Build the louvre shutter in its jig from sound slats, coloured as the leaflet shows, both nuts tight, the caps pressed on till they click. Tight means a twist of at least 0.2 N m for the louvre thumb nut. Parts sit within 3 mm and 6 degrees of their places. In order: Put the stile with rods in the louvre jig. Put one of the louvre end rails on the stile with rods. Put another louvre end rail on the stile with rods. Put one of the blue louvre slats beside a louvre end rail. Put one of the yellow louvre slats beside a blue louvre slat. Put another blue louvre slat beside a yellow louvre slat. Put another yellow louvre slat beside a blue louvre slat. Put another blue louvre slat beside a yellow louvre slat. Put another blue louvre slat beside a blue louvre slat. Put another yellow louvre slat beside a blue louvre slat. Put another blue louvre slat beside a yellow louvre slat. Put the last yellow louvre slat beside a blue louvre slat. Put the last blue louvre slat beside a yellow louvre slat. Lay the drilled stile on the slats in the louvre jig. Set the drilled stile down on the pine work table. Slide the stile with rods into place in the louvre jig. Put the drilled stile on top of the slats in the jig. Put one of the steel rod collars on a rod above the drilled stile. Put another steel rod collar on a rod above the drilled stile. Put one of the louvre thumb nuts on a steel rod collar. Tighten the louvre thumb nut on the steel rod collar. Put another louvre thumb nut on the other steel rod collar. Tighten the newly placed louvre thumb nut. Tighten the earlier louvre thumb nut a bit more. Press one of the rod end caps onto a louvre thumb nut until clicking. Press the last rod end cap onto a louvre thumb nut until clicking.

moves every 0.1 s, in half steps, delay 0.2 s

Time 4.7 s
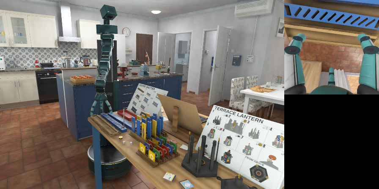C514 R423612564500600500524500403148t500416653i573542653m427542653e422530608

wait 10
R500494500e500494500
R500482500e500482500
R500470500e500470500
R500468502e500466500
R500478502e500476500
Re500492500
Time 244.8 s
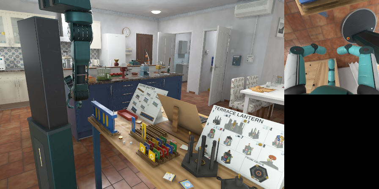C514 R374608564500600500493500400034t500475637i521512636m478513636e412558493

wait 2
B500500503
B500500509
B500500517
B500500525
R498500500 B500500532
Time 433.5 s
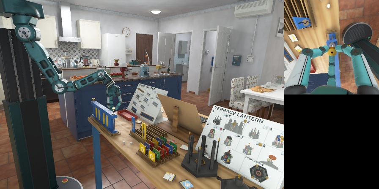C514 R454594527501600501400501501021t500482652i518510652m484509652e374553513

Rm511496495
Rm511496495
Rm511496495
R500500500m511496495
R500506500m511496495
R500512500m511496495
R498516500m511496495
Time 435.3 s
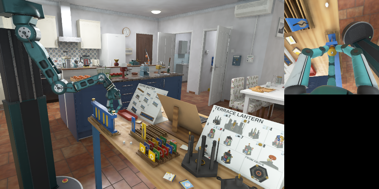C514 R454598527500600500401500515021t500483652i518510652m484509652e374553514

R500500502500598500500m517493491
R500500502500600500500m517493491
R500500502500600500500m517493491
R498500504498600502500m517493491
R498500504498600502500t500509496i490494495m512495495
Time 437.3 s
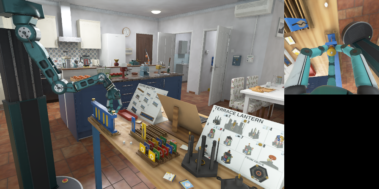C514 R454598527500600500400500497022t500481653i517510652m483510653e373554513

R500500500500582500500t500510496i489494495m514492493
R498500502500598500500t500510495
R498498502500602500500t500512494i487493493m516491491
R500500500498602502500t500514494i485492492m518490490
R500500500498602502500t500515493i484491491m519489489
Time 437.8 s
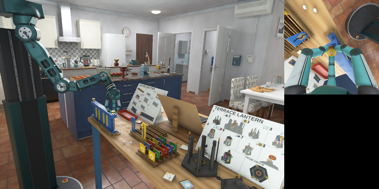C514 R454598527500600501420500560021t500482652i516509652m484509652e377551517

R500498502500602502500i484492491
R500498502500602500500t500509496i489494495m513493494
R500498500500602502500t500502499i498499499m503498499
R500498500500578502500t500499500i501500500m499500500
R500498500500504502500t500499500i501501500m499501500
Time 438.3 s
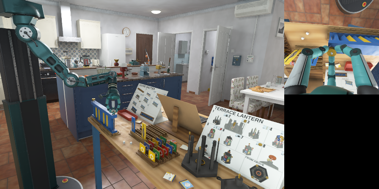C514 R454598527501600501499499600021t500482652i517510652m484510653e391541523

R500500500500434502500t500498500i501501500m498501500
R498500500500402500500t500498500i502501500
R498500500500398500500t500498499m498501499
R498500500500400500500
R500500498500400498500t500498500m498501500
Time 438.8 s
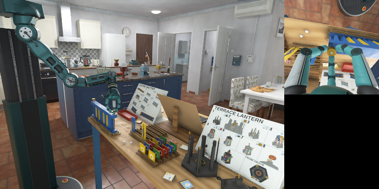C514 R454598527499600500455499589027t500478652i519511652m481511653e384546521

R500500498500400498500
R498500498500400500500
R498500498500400500500
R500500498500412498500
R500500500500448498500i501500500
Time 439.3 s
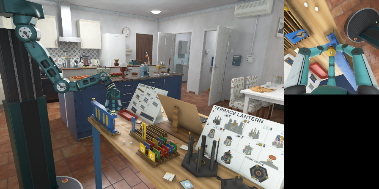C514 R454598527499600500402499519030t500477652i520512652m480512653e374553514

R500500500
hold
hold
hold
hold
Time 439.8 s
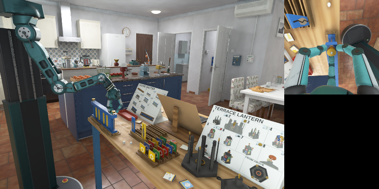C514 R454598527500600500400500496031t500477652i521512652m480512653e373554512

R498500498
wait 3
R500502502t500504500i497498500m503498500
Rt500505500i496498500m504497500
R500502502t500505500i496498500m505497500
R500502500500508500500t500499500i496498500m505497500
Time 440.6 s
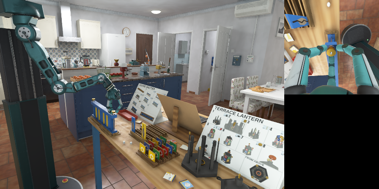C514 R454598527500600500400500496028t500478652i519511652m481511653e373554512

R498502500500542500500i496498500m501500500
R498502500500576502500t500506497i494497497m507496496
R502500502500594500500t500513495i489493494m513492493
R504498502500600500500t500517493i484490490m518490490
R502498500500602500500
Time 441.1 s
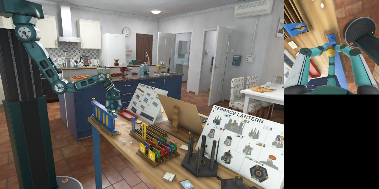C514 R453599527499600500405499532022t500479652i515509652m484509652e375552516

R502498500498602500500
R502498500498602500500
R502498498500602500500t500512495i488493493m513493493
R502498498500600500500t500504498i496498498m504497498
R502496498500588502500t500499500i501500500m499500500
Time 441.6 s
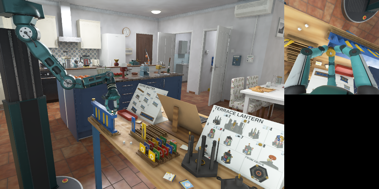C514 R454599528500600500469500595020t500480652i515508652m485509652e387544522

R500498498500520502500t500499500m499501500
R500498498500446500500t500498500i501501500m499501500
R498500500500406500500t500498500i501501500m498501500
R498498500500398500500i500500499
R498500500500398500500t500499500i501501500m498501500
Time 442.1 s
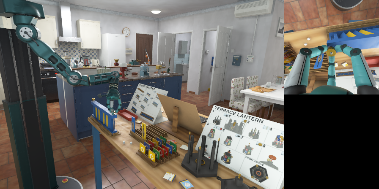C514 R454598527500600500486500599025t500477653i518510652m483510652e388544522

R500502498500398500500t500503500i498499500m503498500
R500502498500400500500t500506500i497498501m504497500
R500500500502400498500i496498500
R498500500502400498500t500502499i499499499m501499499
R498500498500406498500t500506497i492495495m508496496
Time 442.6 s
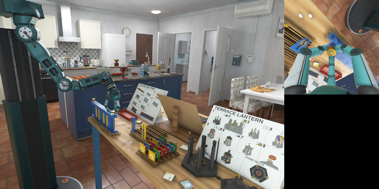C514 R454598527499600500412500548023t500479653i517510653m484510653e376552516

R500500498500440500500t500511494i485491491m514492492
R500500500500484500500t500515493i482489490m518490490
R500498500500538500500
R500498500500578500500t500513494i482490490
R500498500500596500500
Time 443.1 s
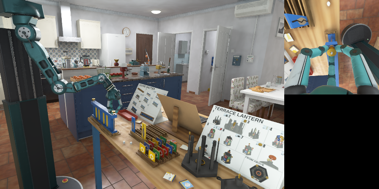C514 R454599527500600500400500501020t500481652i516509652m485509652e373553513

R500498500500600500500
R500498500500602500500
R500498500498602500500
R500498500498602500500
R500498502500600500500t500510496i486492493m513493493
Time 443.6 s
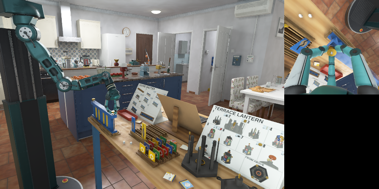C514 R454599527500600501437499577020t500481652i516509652m485509652e382548520

R500498502500600502500t500503499i495497498m505498498
R498498500500588502500t500499500i501500500m499500500
R498498500500520500500i501501500
R498498502500444500500t500499500i502501500m499501500
R496500502500406500500t500498499i502501499m498501499
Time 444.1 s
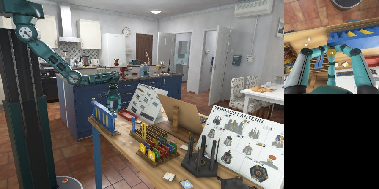C514 R454598527500600500514500599023t500479653i518510653m484509653e393539523

R498500500500398500500
R500500498500398500500t500499499i501501500m499501500
R502500498500400500500
R500500498500400498500
R498500500500400498500m498501500
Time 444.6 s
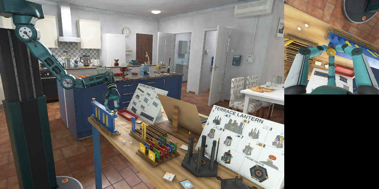C514 R454598527499600500435499576028t500477652i520511652m482510652e380549519

R498500498500400500500t500500501
R500500498500406500500t500499501i501500500
R500500498500440498500
R500500498502478498500
R500500500502496500500
